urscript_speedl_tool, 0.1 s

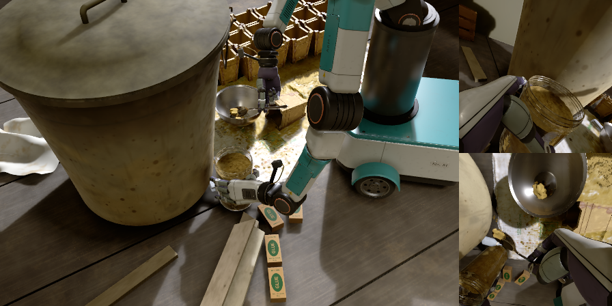R 61 1022 1165, -9 33 -94, 8 94 32, 0, tips 15 41 121, 24 53 121, 6 55 122, -8 29 64, -17 31 56. L -36 1078 932, -24 43 87, 96 0 27, 93, tips 11 16 119, 22 -114 112, 4 -102 123, -12 -97 119, -28 -112 91. Camera 1204, -3 72 69, 100 4 0

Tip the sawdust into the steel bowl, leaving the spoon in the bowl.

speedl(in_tool([0.022, 0.120, -0.146, -0.28, -0.13, 0.06]), a=5) # right
rq_move(255) # right
set_thumb([0.000, 0.000, 0.000]) # right
set_index([0.000, 0.000, 0.000]) # right
set_middle([-0.003, 0.010, 0.004]) # right
set_ring([0.000, 0.000, 0.000]) # right
set_little([0.000, 0.000, 0.000]) # right
speedl(in_tool([0.000, 0.000, 0.000, 0.00, 0.00, 0.00]), a=5) # left
rq_move(0) # left
set_thumb([0.000, 0.000, 0.000]) # left
set_index([0.000, 0.000, 0.000]) # left
set_middle([0.000, 0.000, 0.000]) # left
set_ring([0.000, 0.000, 0.000]) # left
set_little([0.000, 0.000, 0.000]) # left
